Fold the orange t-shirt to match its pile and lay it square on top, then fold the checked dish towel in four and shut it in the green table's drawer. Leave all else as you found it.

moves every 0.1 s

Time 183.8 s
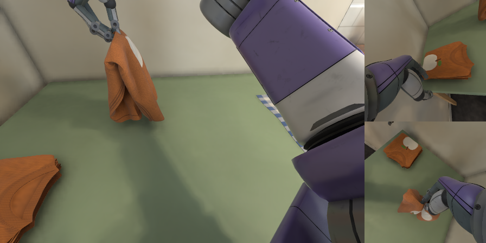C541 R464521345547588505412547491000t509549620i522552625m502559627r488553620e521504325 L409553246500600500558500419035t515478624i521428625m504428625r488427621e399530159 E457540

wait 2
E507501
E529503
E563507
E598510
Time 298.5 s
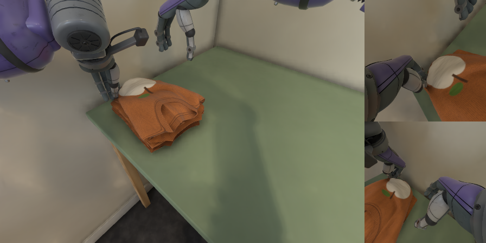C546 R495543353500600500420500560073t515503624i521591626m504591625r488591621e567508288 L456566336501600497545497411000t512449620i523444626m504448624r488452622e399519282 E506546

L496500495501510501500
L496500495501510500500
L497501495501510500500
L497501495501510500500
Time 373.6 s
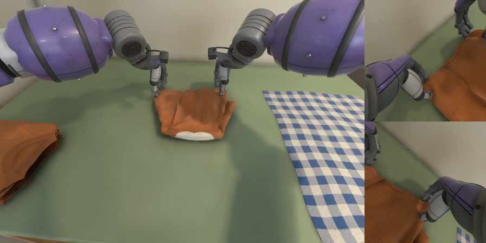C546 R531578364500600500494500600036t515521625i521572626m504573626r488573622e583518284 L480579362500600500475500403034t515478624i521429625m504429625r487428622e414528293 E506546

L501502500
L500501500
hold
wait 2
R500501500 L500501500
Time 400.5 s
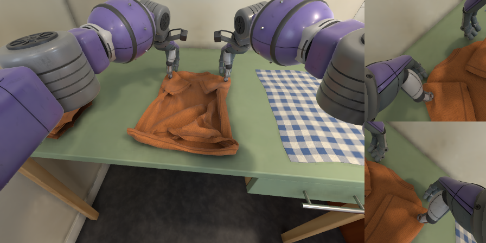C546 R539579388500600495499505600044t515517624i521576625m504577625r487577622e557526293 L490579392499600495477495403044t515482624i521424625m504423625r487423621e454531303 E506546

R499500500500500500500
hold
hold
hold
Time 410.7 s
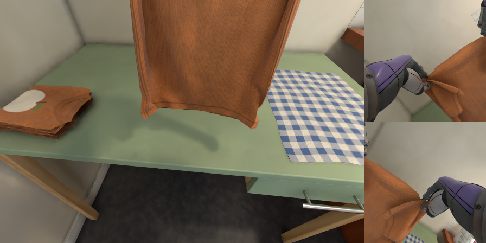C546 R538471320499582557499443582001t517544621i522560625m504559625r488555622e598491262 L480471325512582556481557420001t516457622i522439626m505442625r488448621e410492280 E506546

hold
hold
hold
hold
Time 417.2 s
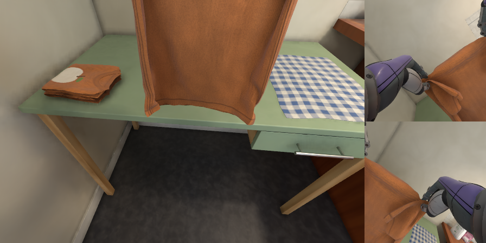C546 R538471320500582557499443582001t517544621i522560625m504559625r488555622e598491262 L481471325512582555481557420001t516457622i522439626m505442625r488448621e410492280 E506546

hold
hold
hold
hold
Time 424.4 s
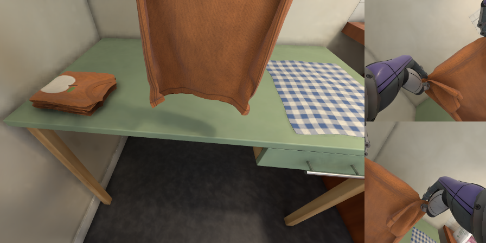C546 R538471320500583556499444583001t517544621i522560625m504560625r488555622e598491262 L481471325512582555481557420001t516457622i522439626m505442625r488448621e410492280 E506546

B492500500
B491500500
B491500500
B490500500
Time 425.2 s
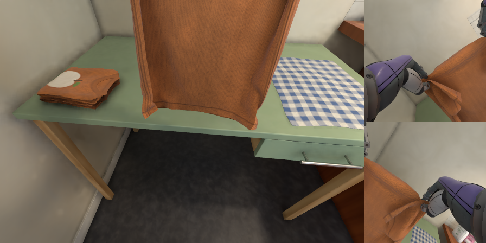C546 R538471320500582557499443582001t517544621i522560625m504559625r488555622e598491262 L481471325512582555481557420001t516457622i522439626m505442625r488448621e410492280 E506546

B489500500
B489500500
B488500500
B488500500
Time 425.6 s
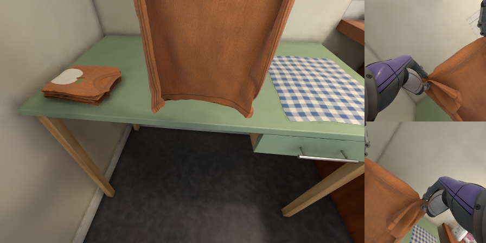C546 R538471320500582557499443582001t517544621i522560625m504560625r488555622e598491262 L481471325512582555481557420001t516457622i522439626m505442625r488448621e410492280 E506546

B489500500
B490500500
B490500500
B490500500
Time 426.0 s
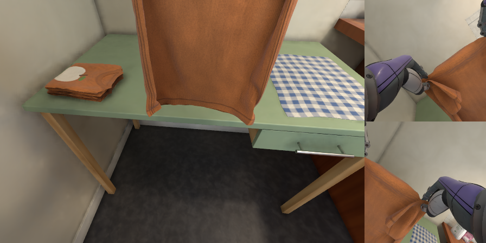C546 R538471320500582557499443582001t517544621i522560625m504559625r488555622e598491262 L481471325512582555481557420001t516457622i522439626m505442625r488448621e410492280 E506546

B491500500
B491500500
B492500500
B493500500
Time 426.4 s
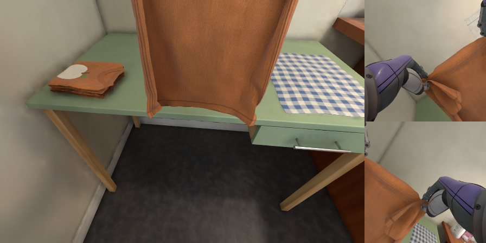C546 R538471320500582557499443582001t517544621i522560625m504559625r488555622e598491262 L481471325512582555481557420001t516457622i522439626m505442625r488448621e410492280 E506546

B494500499
B494500499
B495500500
B496500501
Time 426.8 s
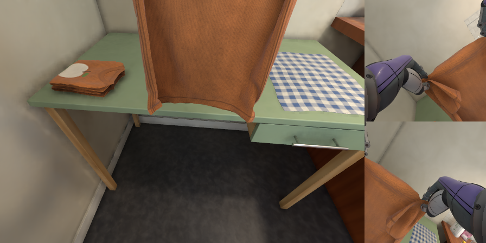C546 R538471320500582557499443582001t517544621i522560625m504559625r488555622e598491262 L481471325512582555481557420001t516457622i522439626m505442625r488448621e410492280 E506546

hold
B498500500
hold
hold
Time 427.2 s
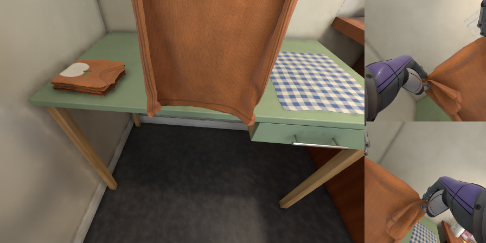C546 R538471320500582557499443582001t517544621i522560625m504559625r488555622e598491262 L481471325512582555481557420001t516457622i522439626m505442625r488448621e410492280 E506546

hold
hold
hold
hold
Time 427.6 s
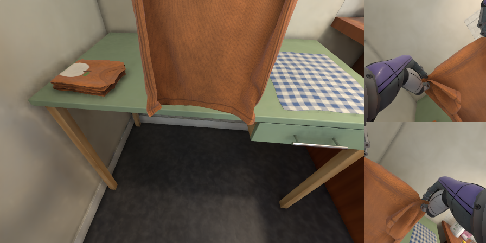C546 R538471320500582557499443582001t517544621i522560625m504559625r488555622e598491262 L481471325512582555481557420001t516457622i522439626m505442625r488448621e410492280 E506546

hold
hold
hold
hold
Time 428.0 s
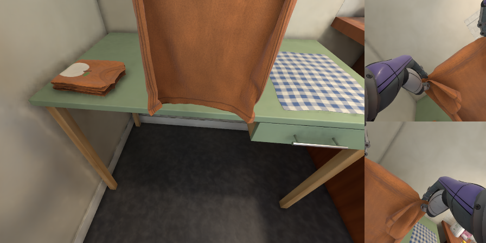C546 R538471320500582557499443582001t517544621i522560625m504559625r488555622e598491262 L481471325512582555481557420001t516457622i522439626m505442625r488448621e410492280 E506546

hold
hold
R500500500 L500500500
hold
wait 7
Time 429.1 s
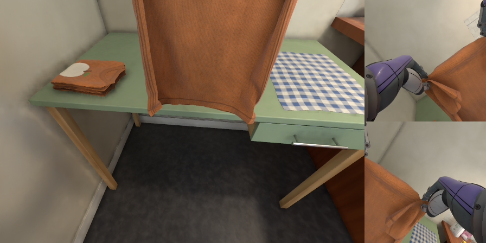C546 R538471320500582557499443582001t517544621i522560625m504560625r488555622e598491262 L481471325512582555481557420001t516457622i522439626m505442625r488448621e410492280 E506546

R500504504 L500504504499500500500
R501510508499500500500 L500510508
R501517513497500500500 L501517514498500500500
R501522515497500500500 L501521516497501500500
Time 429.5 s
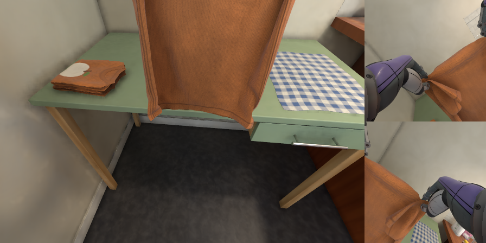C546 R538476324500584554499446584001t517544621i522560625m504559625r488555622e598493263 L481476329513584553481555419001t516457622i522439626m505442625r488448621e410494281 E506546

R501526516496500500500 L501527516495501501500
R502530515495500500500 L501531515495500501500
R502533513494500500500 L501533513494500501500
R501534511494500500500e505514503 L501534511494500502500e495513503
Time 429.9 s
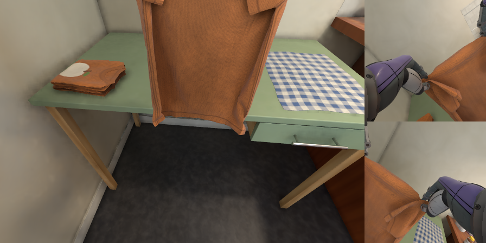C546 R538489329500588548499452588001t517544621i522560625m504559625r488555622e599499266 L481489335512588546480548415001t516457622i522439626m505442625r488448621e409500284 E506546

R501534511493500500500e505512502 L501534510494500502500
R501534511493500500500 L501534511494500502500
R502535512493500500500 L501534513493500501500
R502534514493500500500 L502534514493500502500
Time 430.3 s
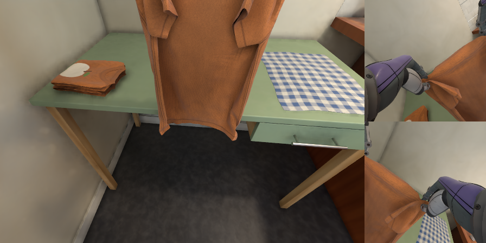C546 R539503334500592539499461592001t517543621i522560625m504559625r488555622e601505268 L482503339509592538479539411001t516457622i522440626m505442625r488448621e408506285 E506546

R502533515493500500500 L502533515493500502500
R501532515494500500500 L502532515493500502500
R501532516494500500500 L501532516494500501500
R502532517493500500500e499512505 L502531517494500501500
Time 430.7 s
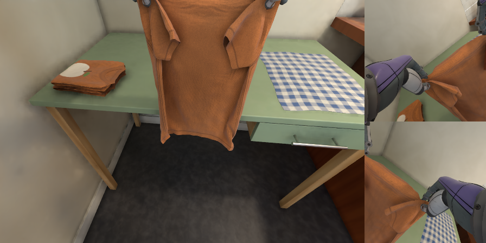C546 R539517340500595531499469595001t517543621i522560625m504559625r488555622e601511270 L482517345507595530478530407001t516457623i522440626m505443625r488448621e409512288 E506546

R502532518493500500500e498510505 L501532518494500501500e504511505
R502531519494500500500 L502532518494500502500e505508505
R502530519495500500500 L501530519495500502500
R502530519495500500500 L502530520495500501500
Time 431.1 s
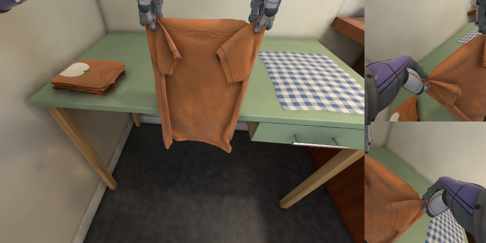C546 R540529347500598522499478598001t517543622i522560625m504559625r488555622e599515273 L483529353505598521477522405001t516457623i522440626m505443625r488448621e411516290 E506546

R502530521495500500500 L502531521495500501500
R503530522495500500500 L502530522495500501500
R503529522495501500500 L502529523496500501500
R502529523495500500500 L503529523496500501500
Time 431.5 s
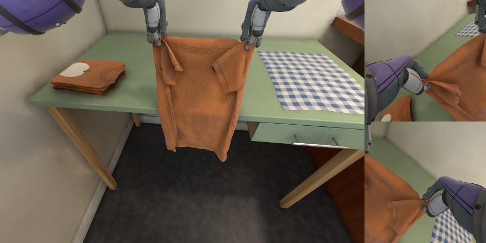C546 R541542356500599514499486599001t517543622i522560625m504559625r488555622e596521277 L484542362504599514477515404001t516458623i522440626m505443625r488448621e415521293 E506546

R503527524496500500500 L502527523496500501500
R503527524496500500500 L502526523496500501500
R503527524496500500500e487507510 L502527525496500501500e517506508
R503527525496500500500e486506509 L503527525496500501500
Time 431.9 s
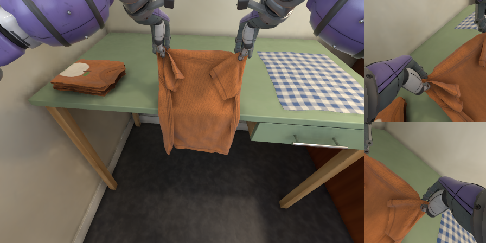C546 R542553366500600508499492600001t517543622i522560625m504559625r488555622e591525281 L485553371502600508476508403001t516458623i522440626m505443625r488448621e421525296 E506546

R503523524497500500500 L503523523497499501500
R502521521497500500500 L502521521497499501500
R501516517 L501516518m500506498
R501511513499500500500 L501512513499500500500
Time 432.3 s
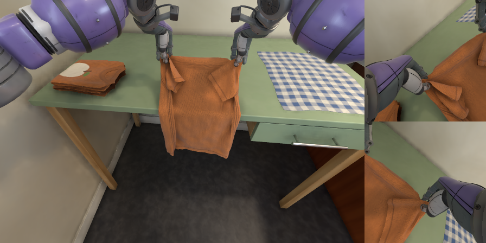C546 R542561374499600504499496600001t517543622i522559625m504559625r488555622e584528285 L486561379501600504477504403001t516458623i522440626m504443625r488448621e428528299 E506546

R501505507 L500505507
L500501502t501482492r500501500
hold
Li498516494
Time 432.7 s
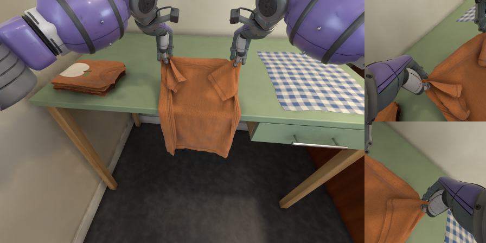C546 R542562375499600504499496600001t517543622i522559625m504559625r488555622e583528286 L486562380501600504477504403001t516458623i521440626m504443625r488449621e430529300 E506546

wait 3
B501500500
B509500500
B523500500
B539500500
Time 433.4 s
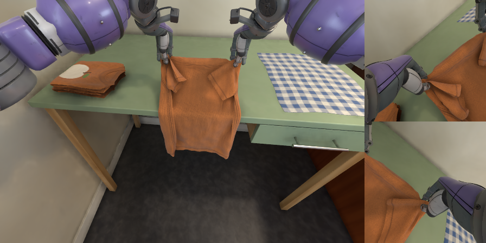C546 R542562375499600504499496600001t517543622i522559625m504559625r488555622e583528287 L486562381501600504477504403001t516458623i521440626m504444625r488449621e430529301 E506546

B552500500
B560500500
B562500500
B559499500
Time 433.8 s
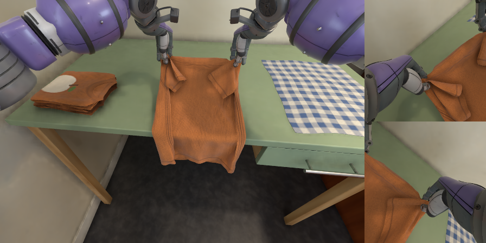C546 R542562375499600504499496600001t517543622i522559625m504559625r488555622e583528285 L486562380501600504477504403001t516458623i521440626m504444625r488449621e430529300 E506546

R500500499 B552499500
B540500500
B527500500
hold
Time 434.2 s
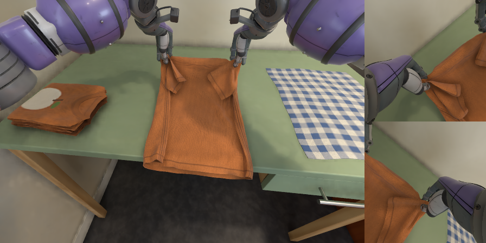C547 R542563375499600503499497600001t517543622i522559625m504559625r488555622e583528285 L486563380501600503477504403001t516458623i521440626m504444625r488449621e430528299 E506546

hold
hold
hold
hold
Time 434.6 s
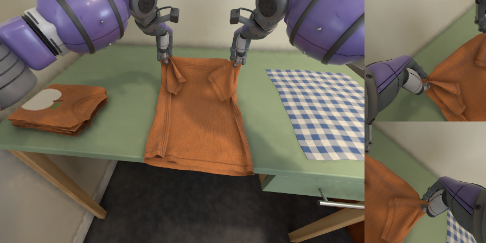C546 R542562375499600504499496600001t517543622i522559625m504559625r488555622e583528286 L486562380501600504477504403001t516458623i521440626m504444625r488449621e430529300 E506546

hold
hold
hold
hold
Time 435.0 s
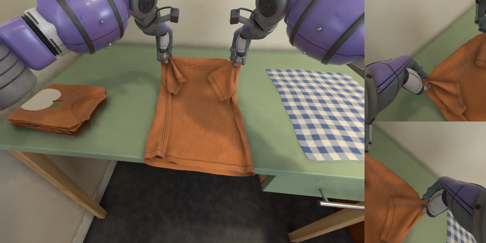C546 R542562375499600504499496600001t517543622i522559625m504559625r488555622e583528286 L486562380501600504477504403001t516458623i521440626m504444625r488449621e430529300 E506546

R499501501 L501501501
R499502501499500500500 L501502501499500500500
R498504502498500500500 L502504501498500501500
R498505503498500500500 L503505502498500501500
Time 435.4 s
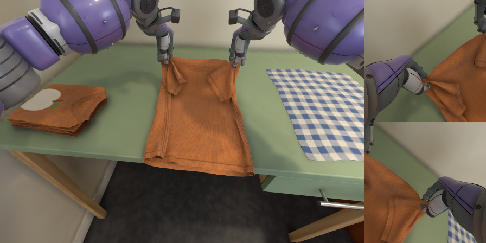C546 R542563375499600502499498600001t517543622i522559625m504559625r488555622e582528286 L486563381500600502477502403001t516458623i521440626m504444625r488449621e431529300 E506546

R497506503497500500500 L504506503498500501500
R497507503497500500500 L504507503497500501500
R497506504497500499500 L503507502497500501500
R497505504498500499500 L503506502498500500500
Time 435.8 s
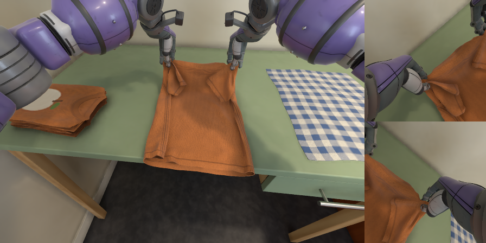C546 R541566377500600498499502600001t516543622i522559625m504559624r488555622e578529288 L488566382499600498477498403001t516458623i521440626m504444625r488449621e435529301 E506546

R497504502498500500500 L502504502498500500500
R499503501 L502503502
R499502501
hold
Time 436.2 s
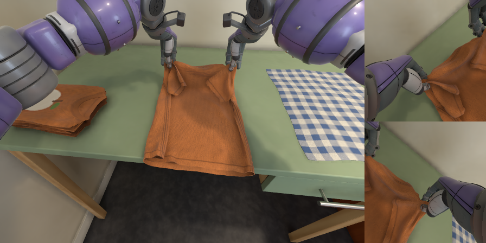C546 R540567377500600497499503600001t516543622i522559625m504559624r488555622e576529289 L488567382499600497477497403001t516458623i521441626m504444625r488449621e437529301 E506546

hold
hold
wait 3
R501503502499500500500 L500504501499500501500
R501508504 L500508503498500501500
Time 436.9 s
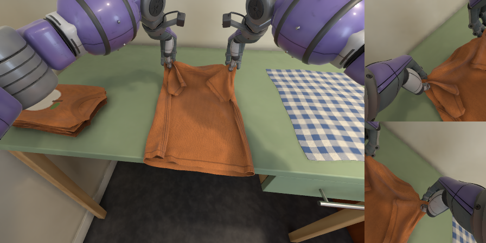C546 R540567377500600496499504600001t516543622i522559625m504559624r488555622e575529289 L488567382499600497477496403001t516458623i521441626m504444625r488449621e437530302 E506546

R501514506498500499500 L500514506497501501500
R502518507497500499500 L500518507
R503523507 L499523508499500500500
R505524506 L497524508
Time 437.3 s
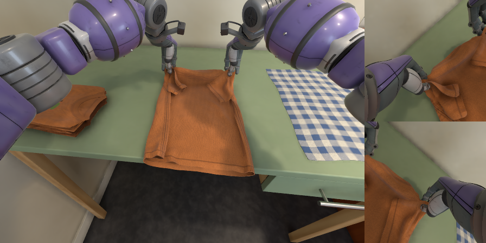C546 R541575380501600493499507600001t516543622i522559625m504559624r488555622e571532290 L488575385498600494477493403001t516458623i521441626m504444625r488449621e442532302 E506546

R505520505 L496520506
R505514504 L496513504t502482492
R503506502 L498507503t501487495i500513496m500504498r500499500
R501503502t501514494 Lt500499499i500506498m500500499r500494500
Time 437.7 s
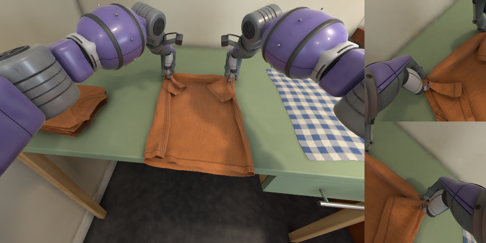C546 R543581382501600493499507600001t517543622i522559625m504559624r488555622e570535291 L487581387499600493477493403001t516458623i521441626m504444625r488448621e443535302 E506546

Rt500509497i499490497m500496499r500501500 L500501501t499506501i500501499m500497500r500492500
R500501501t499499501i499495499m500498500r500503500 Lt499507501i499500499
Rt499493502i499499500m500500501r500505500 Lt499506501m500498501
Rt499490502i499502500m500503500r500506500 Lt499506501i500498500m500497501r500497500
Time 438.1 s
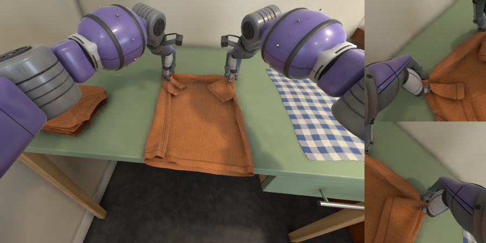C546 R543581382501600493499507600004t516539623i521559626m504559625r488557622e569535291 L487581387498600494477493403010t515465624i521441625m504441625r488441621e444535302 E506546

Rt499489501i500505500m500505500r500506500 Lt500504500i500496500m500497500r500496500
Rm500503500 L500500501i500497500
Rt500498500i500502500
Rt500499500i500502500m500502500r500503500 Lt500502500i500498500m500497500r500497500
